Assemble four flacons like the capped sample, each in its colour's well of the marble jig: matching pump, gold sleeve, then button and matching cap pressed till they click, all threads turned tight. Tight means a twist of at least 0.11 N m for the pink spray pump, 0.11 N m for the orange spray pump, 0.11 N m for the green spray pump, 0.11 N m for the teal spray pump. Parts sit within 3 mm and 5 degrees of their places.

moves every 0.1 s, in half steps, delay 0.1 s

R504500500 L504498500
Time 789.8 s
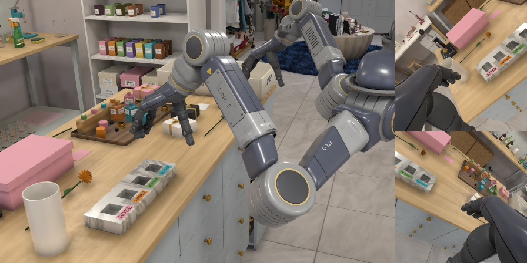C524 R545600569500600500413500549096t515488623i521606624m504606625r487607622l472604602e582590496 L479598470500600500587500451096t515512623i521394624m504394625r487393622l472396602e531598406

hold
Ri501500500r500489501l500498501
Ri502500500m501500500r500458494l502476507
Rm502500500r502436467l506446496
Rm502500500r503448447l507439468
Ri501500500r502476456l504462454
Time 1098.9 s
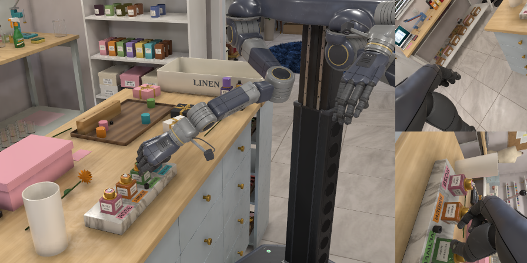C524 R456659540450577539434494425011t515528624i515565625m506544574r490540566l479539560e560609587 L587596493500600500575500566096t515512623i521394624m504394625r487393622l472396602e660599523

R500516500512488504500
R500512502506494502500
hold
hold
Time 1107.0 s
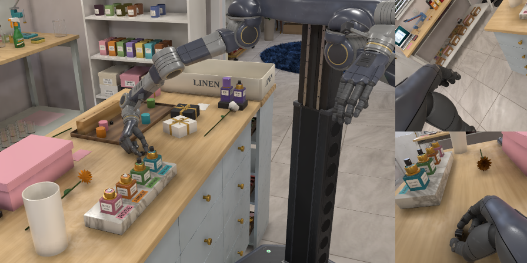C524 R443680616558568455440498420007t517531623i516563624m507544572r490541564l479539558e471600626 L587596493500600500575500566096t515512623i521394624m504394625r487393622l472396602e660599524

R502446500504500504500t499494501i499504501m500500502r500500502l500500502e503454470
R504450498514500518500r500501503l500500502e511442450
R508464496521500530500
R510478496527498537500t500498501m499500502r500500502l500500502
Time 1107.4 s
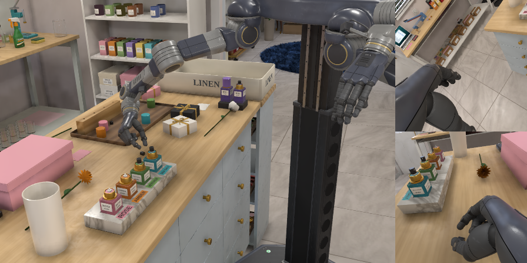C524 R443671616551576460440498420010t515529624i515565625m507543572r490541564l479539558e474588616 L587596493500600500575500566096t515512623i521394624m504394625r487393622l472396602e660599523

R508486494529498539500
R508492494529500539500m500500502e551472431
R508494496527500537500r500499501e555472435
R508496496527500537500
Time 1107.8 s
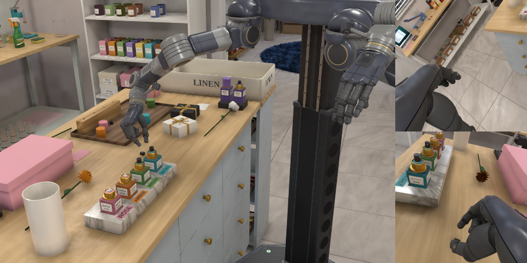C524 R443669615529593476441498420011t515528625i515565625m506543574r490541565l479539559e482583603 L587596493500600500575500566096t515512623i521394624m504394625r487393622l472396602e660599523

R510498496529498539500
R510498494529498539500
R510500496527500539500e577502447
R508502496527500539500e583508456 Le496500498
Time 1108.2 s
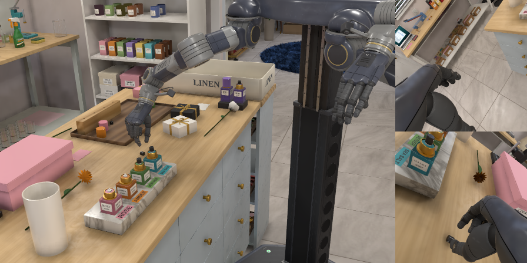C524 R444669615500600498442498419011t515528625i515565625m507543574r490540566l479539559e498581590 L587596493500600500575500566096t515512623i521394624m504394625r487393622l472396602e660599523

R508504496527500539500e591522460
R508504496527500539500e599534466
R508506496527500539500e607546474
R510510496527498537500e610556484
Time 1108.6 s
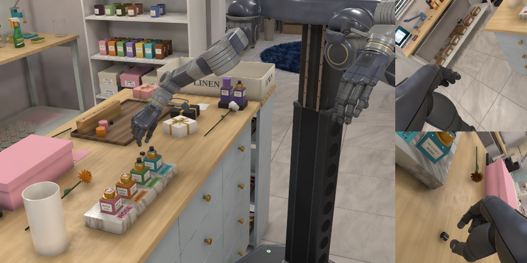C524 R445669614471594518442498418011t515528625i515565625m507543574r490540566l479539559e518585581 L587596493500600500575500566096t515512623i521394624m504394625r487393622l472396602e660599523

R508512498523498534500e606562496
R506512500517500528500e588560508
R504514500512502520500e572556515
R500510502506500510500e546538511
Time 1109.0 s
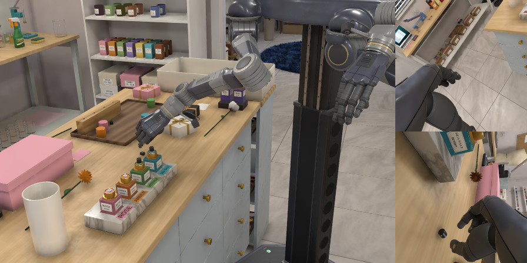C524 R446671614448579534444498417011t515528625i515565625m507543574r490540566l479539559e540598580 L587596492500600500575500566096t515512623i521394624m504394625r487393622l472396602e660599523

hold
R498500502500500500500
hold
hold
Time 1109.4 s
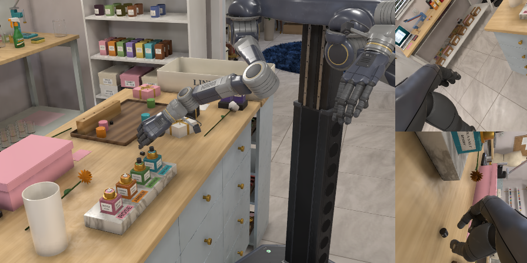C524 R446672614445575536443498418011t515528625i515565625m507543574r490540566l479539559e546603582 L587596493500600500575500566096t515512623i521394624m504394625r487393622l472396602e660599523

R494498502500504500500
R490498504500508500500
R492500504
hold
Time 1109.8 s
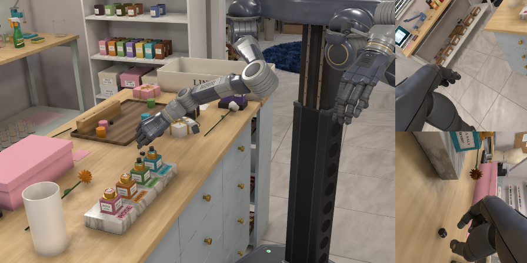C524 R444672614446575538441498419011t515528625i515565625m507543574r490540566l479539559e545602581 L587596493500600500575500566096t515512623i521394624m504394625r487393622l472396602e660599523

hold
hold
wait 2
R500502504
hold
